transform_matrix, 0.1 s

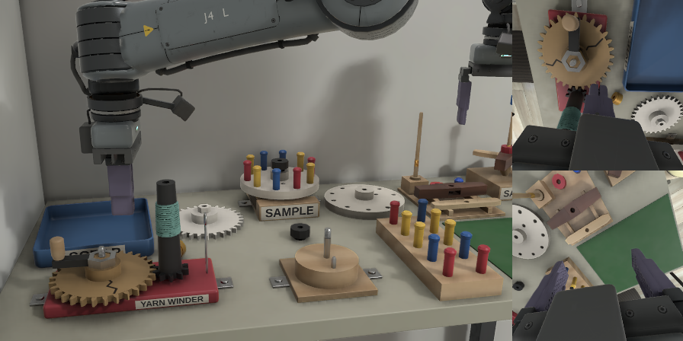R 390 28 184, 0 0 -100, 0 -100 0, 94. L 64 570 112, 0 1 -100, 97 26 0, 1. Base. Camera -595 263 388, 94 17 -31, 18 -98 0
right matrix: 1.000 0.000 -0.001 0.390 0.000 -1.000 0.000 0.028 -0.001 0.000 -1.000 0.184; gripper: 0.094
left matrix: -0.257 0.967 0.001 0.064 0.967 0.257 0.005 0.570 0.005 0.002 -1.000 0.112; gripper: 0.001
base: 0.000 0.000 0.000

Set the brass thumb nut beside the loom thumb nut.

right matrix: 1.000 0.000 0.000 0.390 0.000 -1.000 0.000 0.028 0.000 0.000 -1.000 0.184
left matrix: -0.428 0.904 0.002 0.075 0.904 0.428 -0.003 0.567 -0.004 0.001 -1.000 0.109; gripper: 0.040
